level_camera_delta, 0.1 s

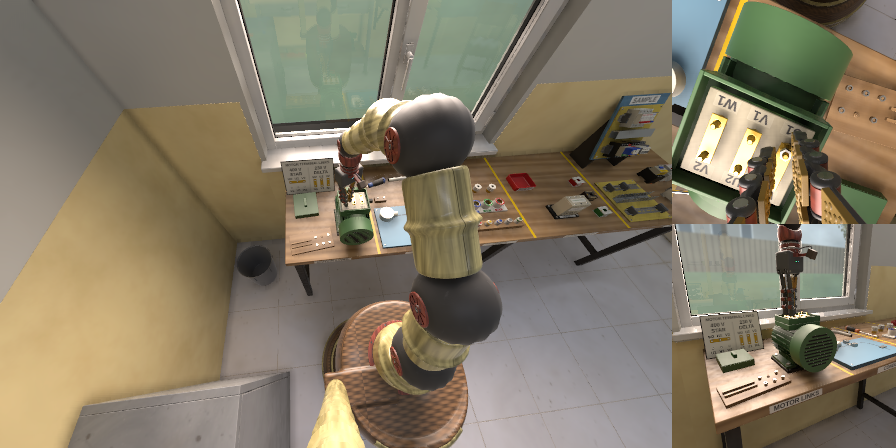R 46 739 563, 0 100 -1, -84 -1 -54, 14. Camera 950, 0 86 52, 100 0 0

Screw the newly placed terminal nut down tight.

R499501501500439500500
